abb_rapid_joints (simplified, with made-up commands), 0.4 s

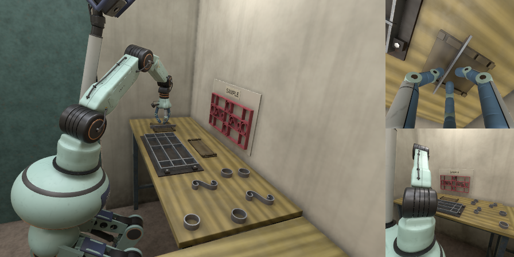R joints -61 40 74 -13 61 -35, 286 526 51, 0 -1 -100, -21 98 -1, 26, tips 0 -21 147, 18 10 147, -18 10 147. Torso joints 105. Base. Camera 209 -833 507, 18 92 -34, 98 -17 8
MoveAbsJ [-61.1,40.1,73.6,-12.6,61.1,-35.3], v10, fine, tool0;
g_MoveTo 26.1;
Set_thumb [0.0,-21.4,146.6];
Set_index [18.0,10.3,146.8];
Set_middle [-18.3,10.4,146.8];
Set_torso [104.9];
Set_base [0.0,0.0,0.0];

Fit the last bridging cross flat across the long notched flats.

MoveAbsJ [-60.7,41.6,74.4,-12.9,58.7,-35.2], v60, fine, tool0;
g_MoveTo 12.9;
Set_thumb [0.0,-14.3,146.6];
Set_index [11.2,6.3,146.9];
Set_middle [-11.5,6.4,147.0];
Set_base [-0.2,0.2,0.0];
